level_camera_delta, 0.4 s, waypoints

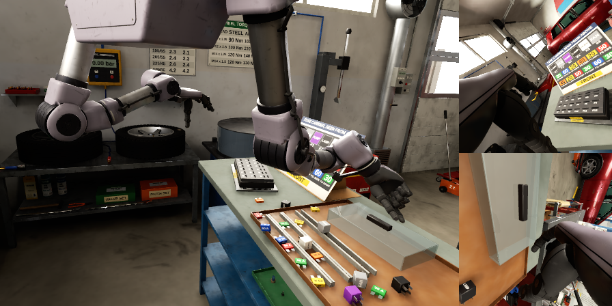R 475 367 701, 32 61 -73, 73 33 60, 42, tips 15 7 124, 24 83 126, 5 44 74, -11 40 66, -27 37 60. L -103 198 1091, 25 88 41, -66 46 -59, 96, tips 15 12 123, 26 -105 124, 5 -106 125, -16 -106 122, -40 -102 103. Base. Camera 508, 2 29 96, 100 -5 0

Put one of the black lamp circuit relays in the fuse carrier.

R481532435509536468484t500510500i500492500m500500500r500500500l500500500 L500500500 B500500500
